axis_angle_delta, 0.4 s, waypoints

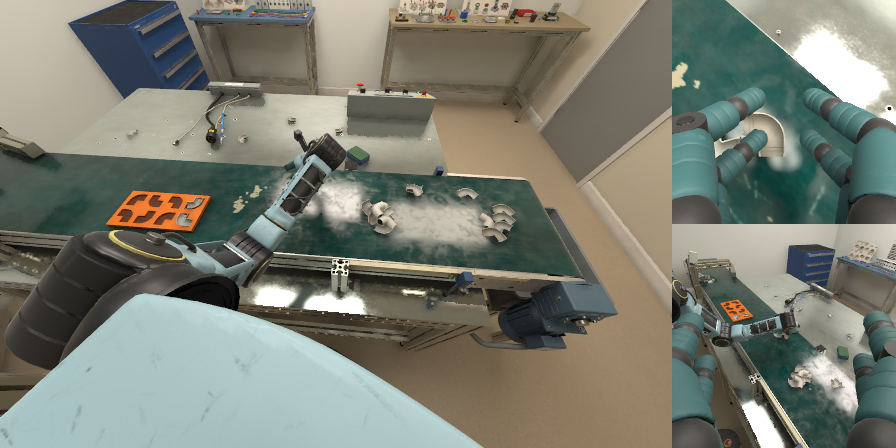R 367 -215 532, 17 97 -16, 98 -16 9, 112, tips 19 -66 131, 19 66 131, -19 66 131, -19 -66 131. L 545 420 65, 25 67 -70, 94 -35 0, 26, tips 19 21 131, 19 -21 131, -19 -21 131, -19 21 131. Base. Head 30 55. Camera 116 35 560, 50 29 -82, 50 -87 0

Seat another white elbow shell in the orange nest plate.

right position: 0.0 0.0 0.0
left position: 0.1 0.1 -2.3; rotation: -0.90 -0.44 -0.01 0.4; gripper: 1.2; thumb: 0.0 -0.8 0.0; index: 0.0 0.8 0.0; middle: 0.0 0.6 0.0; ring: 0.0 -0.8 0.0
base: 0.0 0.0 0.0
head: 0.1 -0.1
